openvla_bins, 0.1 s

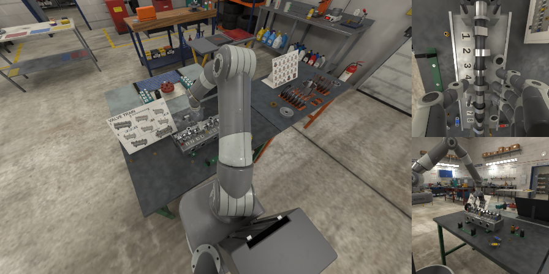R -64 -77 990, 0 57 82, -50 -71 49, 48, tips 0 -37 176, 30 41 178, 0 35 178, -30 35 178. Base. Head -26 55. Camera 959, 0 -58 -82

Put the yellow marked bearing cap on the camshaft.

128 127 126 128 128 128 81 128 128 128 128 127 128 128 128 128 128 128 128 128 128 128 128 128
